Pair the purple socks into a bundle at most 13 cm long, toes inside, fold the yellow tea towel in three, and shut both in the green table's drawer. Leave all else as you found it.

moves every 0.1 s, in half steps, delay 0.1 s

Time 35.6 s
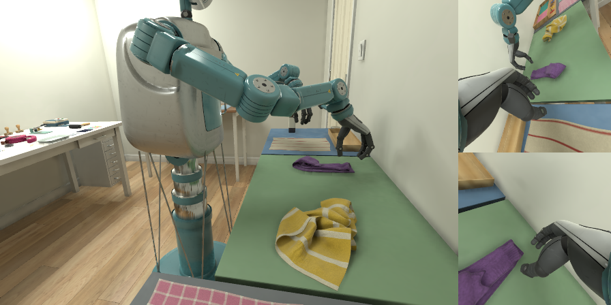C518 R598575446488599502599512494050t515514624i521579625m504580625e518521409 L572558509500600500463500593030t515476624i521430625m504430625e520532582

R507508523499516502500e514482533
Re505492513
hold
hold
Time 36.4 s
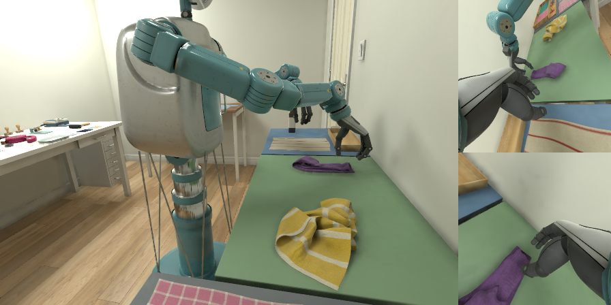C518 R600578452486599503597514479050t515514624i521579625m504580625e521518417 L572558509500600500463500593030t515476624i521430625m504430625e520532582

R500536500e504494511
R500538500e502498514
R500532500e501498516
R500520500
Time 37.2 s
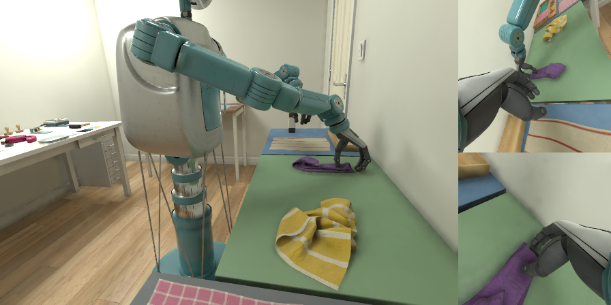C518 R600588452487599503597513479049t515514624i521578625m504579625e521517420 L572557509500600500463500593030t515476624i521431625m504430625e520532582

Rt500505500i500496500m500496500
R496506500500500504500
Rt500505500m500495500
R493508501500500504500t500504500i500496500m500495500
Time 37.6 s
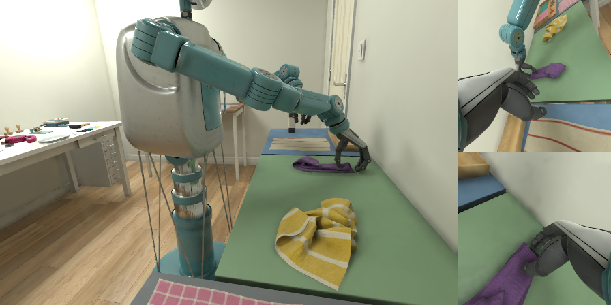C518 R600588452487599503597513479044t515517624i521577625m504576625e521517420 L572558509500600500463500593030t515476624i521430625m504430625e520532582

R491508500500500504500t500504500m500496500
R491508500501500507500i500496500m500496500
R491508500t500503500m500496500
R491510500499500506500t500503500m500496500
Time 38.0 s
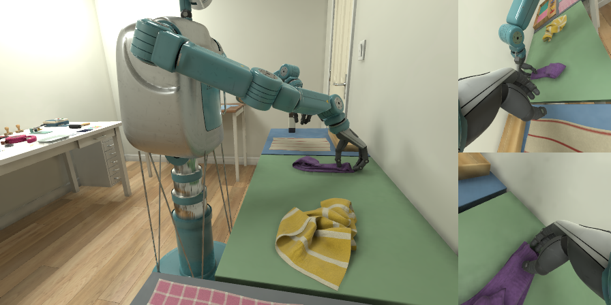C518 R599588453486599503597515479037t515521624i521575625m504571625e521517421 L572557509500600500463501593030t515476624i521430625m504430625e520532582

R491510500499500506500t500503500i500497500m500496500
R488510501501500507500t500504500m500496500
R488510501501500507500m500496500
R489510499501500507500t500504500i500497500m500496500
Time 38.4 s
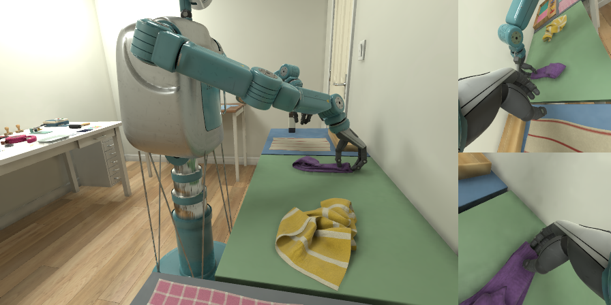C518 R599588453483599504596517479030t515525624i521573625m504566625e522517421 L572558509500600500463501593030t515476624i521430625m504430625e520532582

R489510499t500504500m500495500
R489510499499500506500i500497501m500495500
R491510500499500506500t500504500m500495500
R491510500501500507500i500497500m500495500
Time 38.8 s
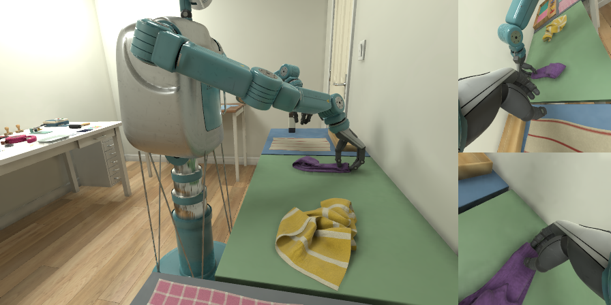C518 R598588453481598504596519479022t515529624i521572625m504561625e522517421 L572558509500600500463501593030t515476624i521430625m504430625e520532582

R488510501501500507500t500503500i500495500m500495500
R488510501501500507500t500504500m500495500
R489508499499500506500i500496500m500495500
R491508500499500506500t500504500i500496500m500495500
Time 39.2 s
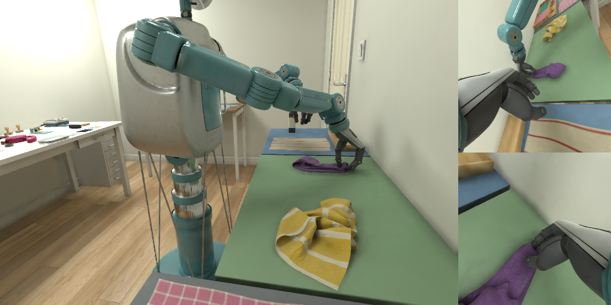C518 R597588453479598505595522479013t516533624i521567625m504555625e522516421 L572558509500600500463500593030t515476624i521431625m504430625e520532582

R491508500499500506500t500504500i500496500m500495500
R493508501t499504500m500495500
R496508500t499505500i500497501m500495500
Rt500506500i500497501
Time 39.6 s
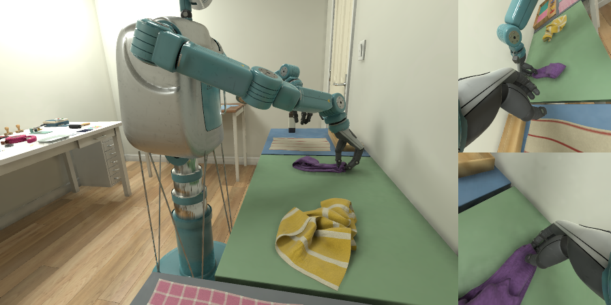C518 R596589453477597505595524479005t515536625i521562625m504550626e522516422 L572557509500600500463500593030t515476624i521431625m504430625e520532582

Rt500507500i500497501
Rt500504499i501495500
Ri501495500
Ri500494500
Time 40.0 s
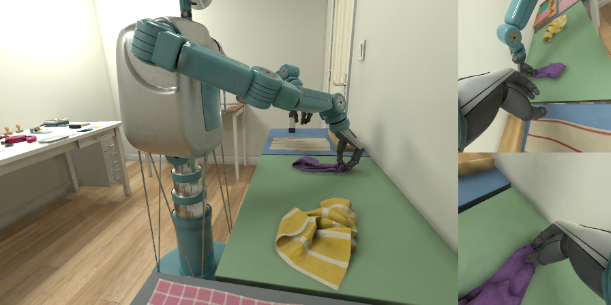C518 R596589453477597505595524479001t515537626i521558626m503550627e522516422 L572557509500600500463501593030t515476624i521430625m504430625e520532582

Ri500495500m501497498
R497490501i500494500
R490470502i500493499e505488465
R483448503t500506498i500497499e505478445
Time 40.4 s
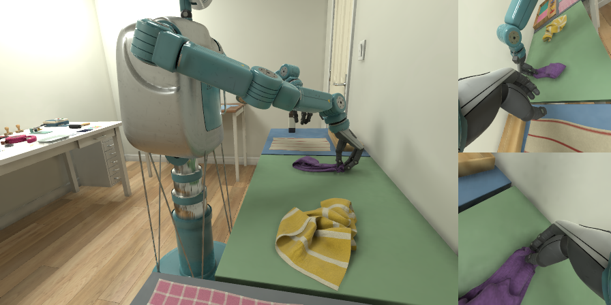C518 R596589453476597505595524479000t515536626i521554626m504549627e522516422 L572558509500600500463500593030t515476624i521430625m504430625e520532582

R474436504499500497500t500513496i499494497m500495497e502484439
R467436509498500490500t501520494i498491496m500493496
R455448512496502480500t502524492i498489495m501492496
R441470517494504475500
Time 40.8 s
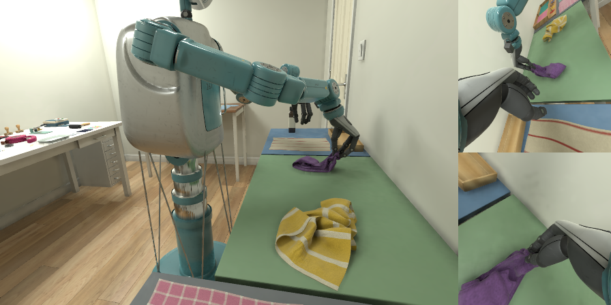C518 R591576455480598504596521479000t515535626i521550625m503548626e522513410 L572557509500600500463501593030t515476624i521431625m504430625e520532582

R432492519495504473500
R430512523497504479500
R431532521496506489500
R443542518499504497500i500489495
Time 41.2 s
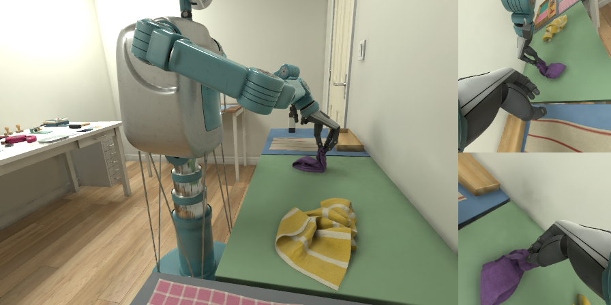C518 R580573457496600501597504476000t515536626i520550625m505548626e518518400 L572558509500600500463501593030t515476624i521430625m504430625e520532582

R458542514500502500500e488522503
R475530506
R489516504
R497504501
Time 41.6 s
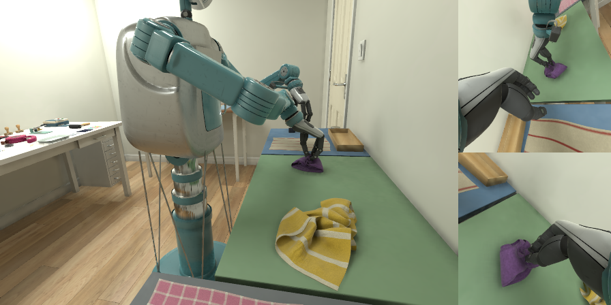C518 R570581460500600500596501473000t515536626i520551626m505548626e515523400 L572557509500600500463500593030t515476624i521430625m504430625e520531582

hold
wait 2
Rt502522492i499488495m500493496
Rt501512496i500497498m499501498
Rt500497498i501510500m499513500
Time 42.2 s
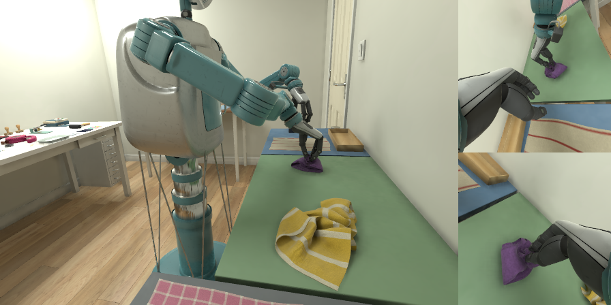C518 R569582461499600500596501473000t515537626i520551626m504549626e515523400 L572558509500600500463500593030t515476624i521430625m504430625e520532582

Rt500489499i501515500m500516500
Rt500486499i500517499m501515499
Rt500489500i500511499m500511499
Rt500495500i500504499m500505499
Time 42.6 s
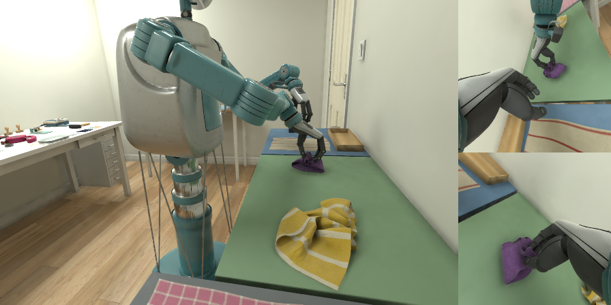C518 R569582461499600500596501473019t515529624i521564626m504563626e515523400 L572558509500600500463500593030t515476624i521431625m504430625e520532582

Rt500499500
R495500502i500499500
R480498506
R462494511i500502501
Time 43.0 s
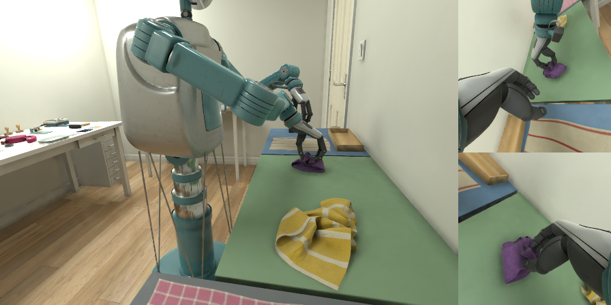C518 R568582461499600500596501473028t515525624i521568625m504568625e515523400 L572558509500600500463500593030t515476624i521430625m504430625e520532582

R454488514t501504500i500499500m500499500
R455478512t501510498i500496499m500498499
R460458510t500499500i500499500m500501500e506490496
R471442502500496500500t500497501m500501501e510476487
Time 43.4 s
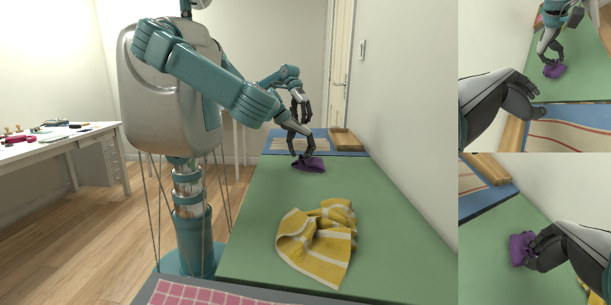C518 R560579463499600500596501473024t515528624i521568625m504567625e514525399 L572558509500600500463501593030t515476624i521430625m504430625e520532582

R489442482499484502500
R507454461499474502500
R520476447500468500500
R526494444500464500500 L501502494
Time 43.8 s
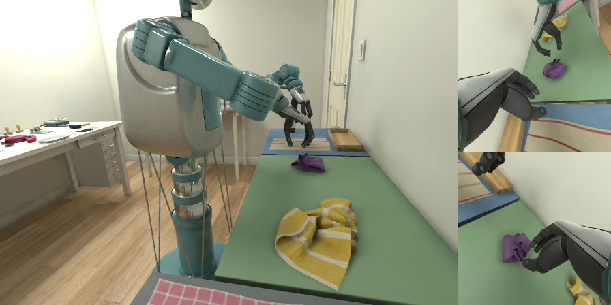C518 R557568460499600500599501483028t515525625i521568625m504569626e514519392 L572557509500600500463501593030t515476624i521430625m504430625e520531582

R527500442500464500500 L502504472
R527500442500464500500 L504508449502502501500
R529500441500464500500 L505512427
R529502443500464500500 L506514415500504500500
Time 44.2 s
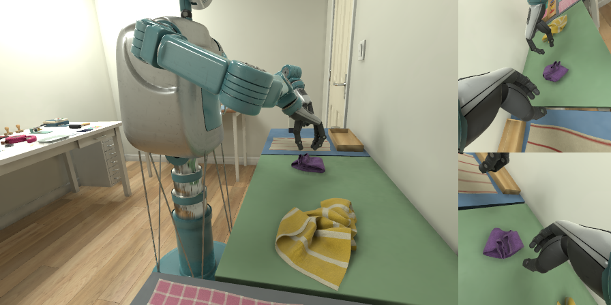C518 R563567446499600499599501513028t515525625i521568625m504569626e509513378 L572559501500600500464500593030t515476624i521431625m504430625e522533578

R527502442500464500500 L506514410
R525502441501464503500e480464462 L506514410500504500500
R527502442499464502500 L506516410500504500500
R529502443500464500500 L508516411500504500500
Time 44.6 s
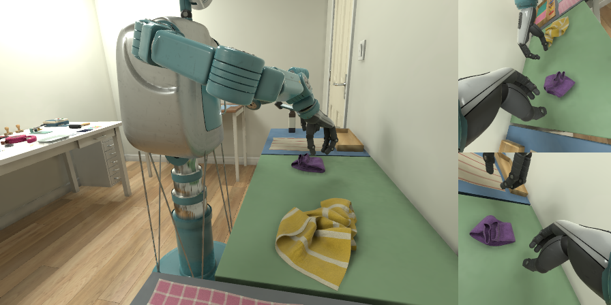C518 R568567436499600499594501535028t515525625i521568625m504569626e504507369 L574561485500600500466499594030t515476624i521431625m504430625e529537563

R527502442500464500500 L506516410500504500500
R527500442500464500500 L506514410
R526500444500464500500 L505514412498504499500
R524500447500466500500 L506514419
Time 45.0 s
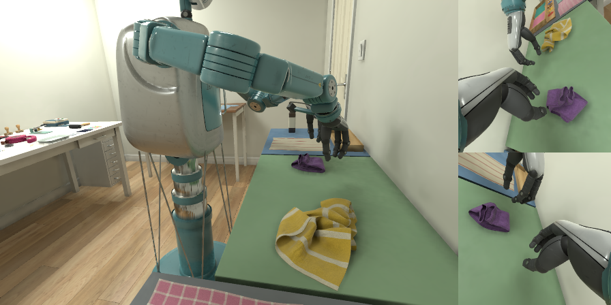C518 R575568422499600499580502560028t515525625i521568625m504569626e502501365 L576565464499600501469499595030t515476624i521430625m504430625e534538547

R523500455500472500500 L505512432500502500500
R515502467500478500500 L504508449500502500500
R508500484 L501504474
R502500496
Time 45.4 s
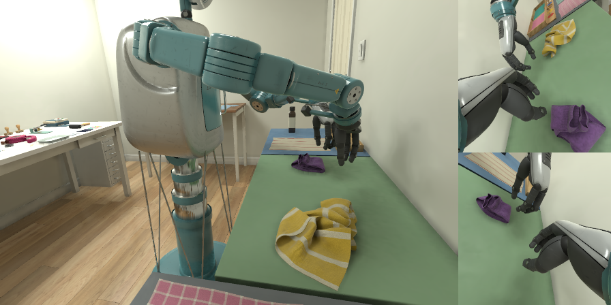C518 R579568413499600499568501574028t515525625i521568625m504569626e502502365 L577568451499600501471499596030t515476624i521430625m504430625e536536534

hold
hold
hold
B499497500
B497489500
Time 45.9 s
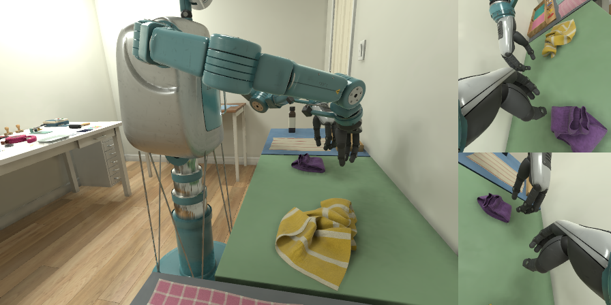C518 R579568414499600499567501574028t515525625i521568625m504569626e502502366 L576568451499600501471499596030t515476624i521430625m504430625e536536533

B495478500
B493467500
L500500496 B490458500
B488451500
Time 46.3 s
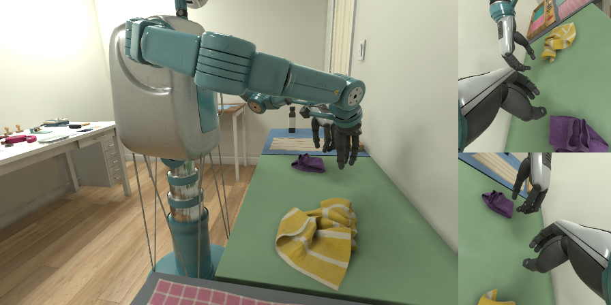C518 R575567406499600499567502574028t515525625i521568625m504569626e498502358 L573568443499600500471499596030t515476624i521431625m504430625e532536525

B487445500
B486440500
B485436501
B485435501
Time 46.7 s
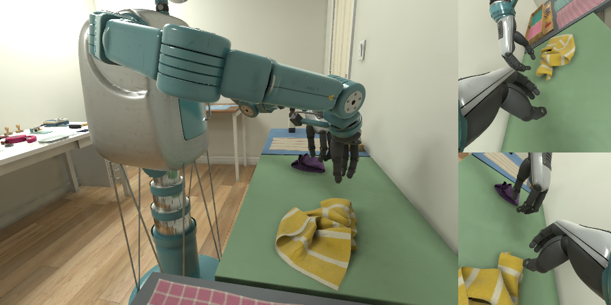C518 R566567387499600499567502574028t515525625i521568625m504569626e487502336 L563568424499600500471499596030t515476624i521431625m504430625e521536503

B485436500
B485438500
B486442500
B488448500
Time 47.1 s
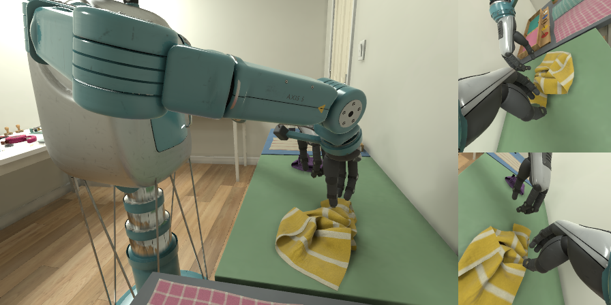C518 R551568358499600499567501574028t515525625i521568625m504569626e474502310 L549568395499600501471499596030t515476624i521430625m504430625e508536477

B489454500
B491462500
B493472500
B496482500
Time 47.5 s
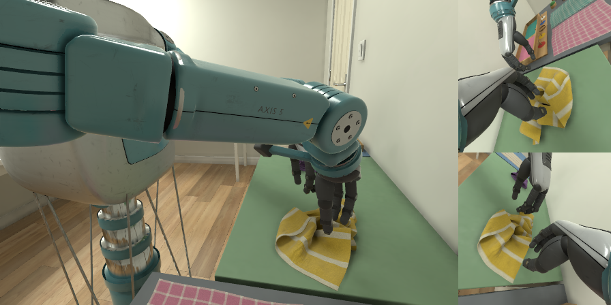C518 R542568339499600499567501574028t515525625i521568625m504569626e465502291 L539568376499600501471499596030t515476624i521430625m504430625e498536458

B498492500
hold
hold
hold
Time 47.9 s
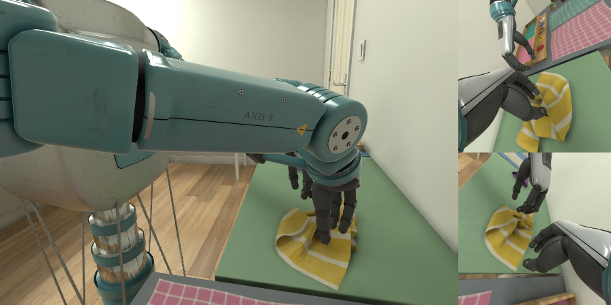C518 R539568334499600499567501574028t515525625i521568625m504569626e463502286 L537568371499600501471499596030t515476624i521430625m504430625e496536454

hold
R498524499t500499500i500501500m500501500 L498522499500502500500t500498500i500502500m500501500
R497546501t500496500i500504500m500504500 L497544501500504500500t500497500
R497564501 L495560502500504500500t500491498i500505499m500502499
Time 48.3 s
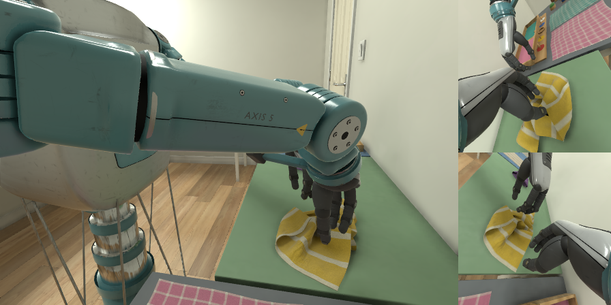C518 R539569334499600499567501574028t515525625i521568625m504569626e463503287 L537569372499600501471499596030t515476624i521431625m504431625e496537454

R500566500 L496560500499504497500t500498500i500502500m500501500
R500560500 L496558500499504497500t500501500i500500501m500501500
R500550500 L499550502i500498501
R500544500 L499544502i500499500
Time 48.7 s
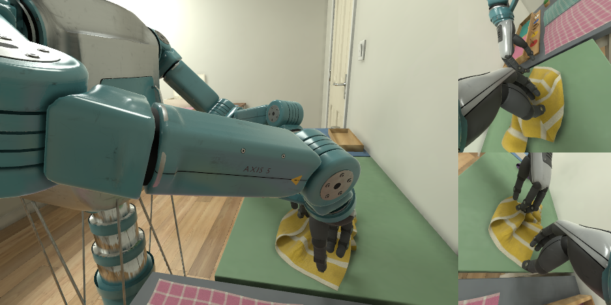C518 R539582334499600499567502574035t515522625i521572625m504572626e463510290 L536581372500600500474500597024t515471624i521434625m504432625e492540454

R500538500 L500536500
R500524500 L500522500
hold
hold
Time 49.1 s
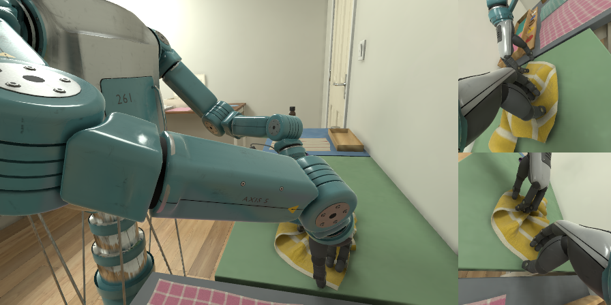C518 R539589335499600499567501574035t515522625i521572625m504571625e463514293 L536588372500600500474500597026t515473624i521433625m504432625e490541454

hold
R496506498 L501502498
Rm500502501
L500504500
R498508499i500501501m500503501 L500506500
hold
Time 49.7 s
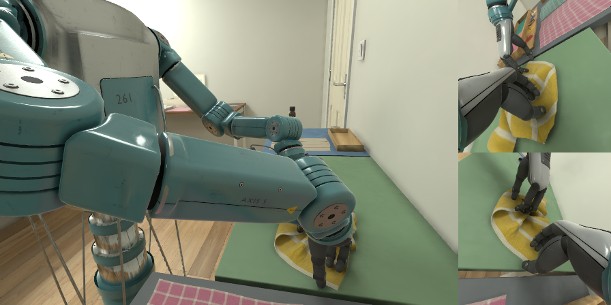C518 R539589335500600499567501574035t515521625i521572625m504571625e463514292 L536589372500600500474500597026t515473624i521433625m504433625e490542454

Lm500500501
hold
Ri500502500 Li500499500
hold
Ri500503500m500503501
Rt500506500i500495500m500496501 L499506502t500496500i500504500m500505500
R500508500i500495500m500496500 L500508504
R501510503499500502500t500506500m500495500 L499508506t500496500m500505500
